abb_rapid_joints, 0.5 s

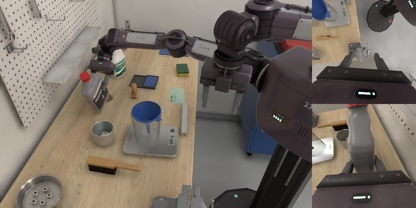R joints 106 69 -142 21 -40 83 -136, 483 -709 1033, 60 45 -66, 60 -80 0, 56. L joints 167 -12 -126 76 -50 85 -142, 394 -97 1296, 0 0 -100, -55 83 0, 64. Torso joints 730. Camera 833 223 1739, -45 -62 -64, -81 59 0
T_ROB_R: MoveAbsJ [105.7,69.3,-141.5,21.2,-40.4,83.1,-136.1], vmax, fine, tool0;
T_ROB_R: g_MoveTo 56.4;
T_ROB_L: MoveAbsJ [166.7,-11.7,-126.2,76.1,-50.0,84.8,-141.6], vmax, fine, tool0;
T_ROB_L: g_MoveTo 63.9;
Set_torso [729.5];

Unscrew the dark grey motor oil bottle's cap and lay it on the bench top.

T_ROB_R: MoveAbsJ [108.3,77.0,-127.6,37.0,-49.5,64.0,-140.2], vmax, fine, tool0;
T_ROB_R: g_MoveTo 46.8;
T_ROB_L: MoveAbsJ [166.8,-11.6,-126.0,76.2,-50.0,84.7,-141.5], vmax, fine, tool0;
